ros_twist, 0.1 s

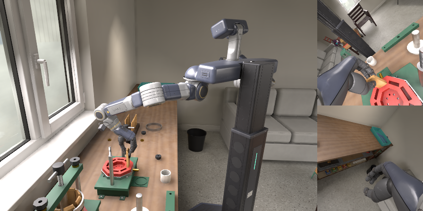R 397 -376 404, 0 0 -100, 99 -17 0, 16, tips 15 31 124, 23 63 126, 6 62 126, -10 40 66, -22 39 59. L 192 546 175, -2 -3 -100, 67 74 -3, 5, tips 16 -36 124, 25 -56 126, 6 -56 126, -10 -43 56, -22 -41 51. Base. Camera -668 986 735, 77 -56 -31, -59 -81 1

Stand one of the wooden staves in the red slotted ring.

right_twist: {linear: {x: 0.000, y: 0.000, z: 0.000}, angular: {x: 0.00, y: 0.00, z: 0.00}}
right_gripper: {position: 0.016}
right_thumb: {thumb_x: 0.000, thumb_y: 0.000, thumb_z: 0.000}
right_index: {index_x: 0.000, index_y: 0.000, index_z: 0.000}
right_middle: {middle_x: 0.000, middle_y: 0.000, middle_z: 0.000}
right_ring: {ring_x: 0.000, ring_y: 0.000, ring_z: 0.000}
right_little: {little_x: 0.000, little_y: 0.000, little_z: 0.000}
left_twist: {linear: {x: 0.000, y: 0.001, z: -0.006}, angular: {x: 0.00, y: 0.00, z: 0.00}}
left_gripper: {position: 0.000}
left_thumb: {thumb_x: -0.010, thumb_y: 0.061, thumb_z: 0.020}
left_index: {index_x: 0.009, index_y: -0.035, index_z: 0.010}
left_middle: {middle_x: 0.000, middle_y: -0.030, middle_z: 0.015}
left_ring: {ring_x: 0.000, ring_y: 0.000, ring_z: 0.000}
left_little: {little_x: 0.000, little_y: 0.000, little_z: 0.000}
cmd_vel: {linear: {x: 0.000, y: 0.000}, angular: {z: 0.00}}
